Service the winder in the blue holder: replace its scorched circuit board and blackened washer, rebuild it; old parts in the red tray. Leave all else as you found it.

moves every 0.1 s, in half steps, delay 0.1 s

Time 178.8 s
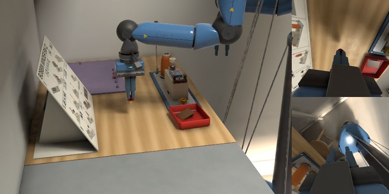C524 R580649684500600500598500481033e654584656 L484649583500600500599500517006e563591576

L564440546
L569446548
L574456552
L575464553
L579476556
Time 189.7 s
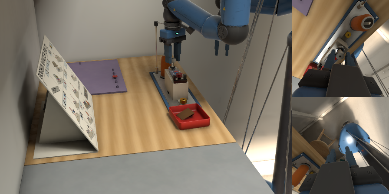C524 R580649684500600500598500481033e654584656 L523640640500600500585500552034e568591574

L500500500500606500500
L500498500501606502500
L500498500501608502500
L500500500500608500500
L500500500498608501500
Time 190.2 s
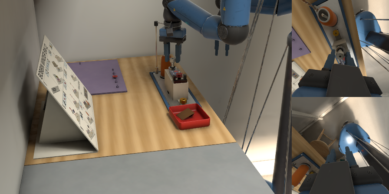C524 R580649684500600500598500481033e654584656 L523639640500600501589500454034e568591574

L500500500500606500500
L500500500500606500500
L500500500500608500500
L500498500500608500500
L500498500500600500466
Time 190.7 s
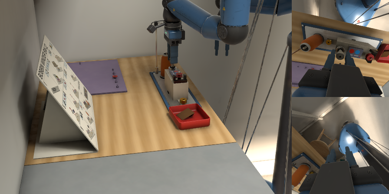C524 R580649684500600500598500481033e654584656 L523640640501600500507500400034e568591574

L500500500500564500500
L500500500500528500500
hold
hold
hold
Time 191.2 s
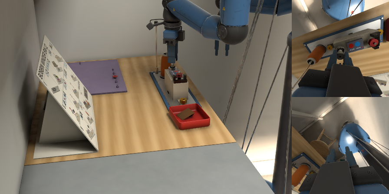C524 R580649684500600500598500481033e654584656 L523640640501600500467500406023e567591574

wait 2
L500498500501456502500
L500498500501410502500
L500498500500394500500
L500498500500392500500
L500498500500392500500
